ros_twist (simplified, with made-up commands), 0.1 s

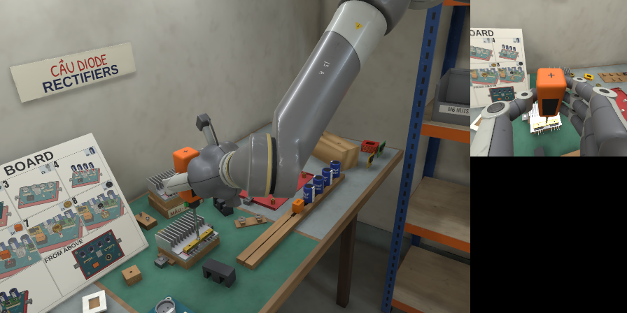R 699 448 215, 90 -11 -42, -11 -99 1, 35, tips 0 -29 175, 30 29 178, 0 30 179, -30 30 178. Base. Camera 149 807 570, 67 -59 -44, -69 -73 -7

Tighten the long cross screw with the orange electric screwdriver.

twist: {linear: {x: -0.001, y: 0.003, z: 0.009}, angular: {x: 0.00, y: 0.00, z: 0.00}}
gripper: {position: 0.021}
thumb: {thumb_x: 0.000, thumb_y: 0.000, thumb_z: 0.000}
index: {index_x: 0.000, index_y: 0.000, index_z: 0.000}
middle: {middle_x: 0.000, middle_y: 0.000, middle_z: 0.000}
ring: {ring_x: 0.000, ring_y: 0.000, ring_z: 0.000}
cmd_vel: {linear: {x: 0.000, y: 0.000}, angular: {z: 0.00}}
